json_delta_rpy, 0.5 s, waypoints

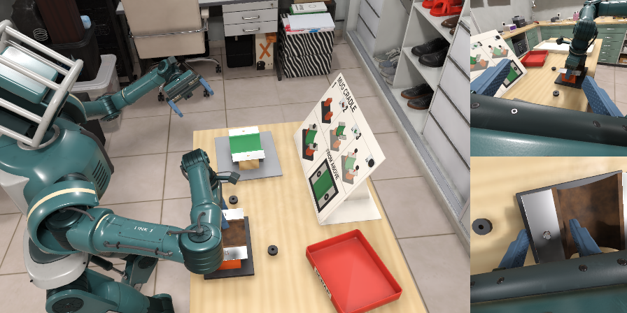R 418 -194 69, 20 -27 -94, -35 -92 19, 62. L 467 124 265, 11 -99 -7, -94 -8 -33, 110. Base. Camera 207 -893 997, 25 68 -69, 91 -41 -6

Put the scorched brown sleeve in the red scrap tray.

{"right": {"position": {"x": -0.1, "y": -0.1, "z": 3.0}, "grip": 0.31}, "base": {"forward": -0.1, "left": 0.3, "turn_left": 0.0}}
